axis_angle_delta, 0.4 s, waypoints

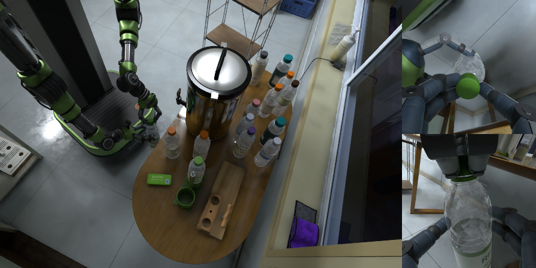R 373 26 350, 67 72 -15, 72 -59 37, 50, tips 0 -33 145, 12 34 147, -12 34 147. L 357 49 423, 28 -24 -93, 61 79 -2, 20, tips 0 19 145, 12 -19 145, -12 -17 146. Base. Camera 867 -315 1435, -24 41 -88, 77 63 9

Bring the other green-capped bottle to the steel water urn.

right position: 0.0 0.0 0.0; rotation: 0.38 -0.08 -0.92 0.5; gripper: 3.6; thumb: 0.0 1.5 -0.3; index: 0.0 -1.3 -0.3; middle: 0.0 -1.3 -0.2
left position: -0.3 0.1 -0.1; rotation: -0.29 0.23 0.93 47.7; gripper: 0.5; thumb: 0.0 -2.5 -1.1; index: 0.0 2.2 -0.9; middle: 0.0 2.2 -1.0
base: 0.0 0.0 0.0
